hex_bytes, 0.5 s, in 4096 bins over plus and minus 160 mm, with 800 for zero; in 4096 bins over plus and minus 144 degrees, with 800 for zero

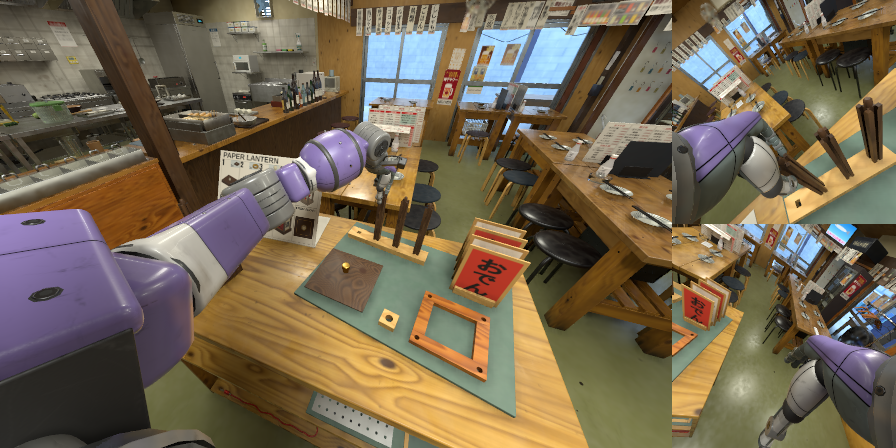R 505 202 -48, 0 100 0, 65 0 76, 96, tips 15 -12 123, 21 106 124, 4 106 125, -13 107 122. L 146 354 608, 0 100 0, -52 0 -85, 19, tips 15 -23 124, 15 -71 125, 6 -44 74, -10 -41 66. Base. Head 40 37. Camera 556, 0 60 80, 100 0 0

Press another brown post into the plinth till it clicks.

800800800800800800000800800800800800800800800800800800800800800800800800800E268037C980080285B805800800800800800800800800800800800
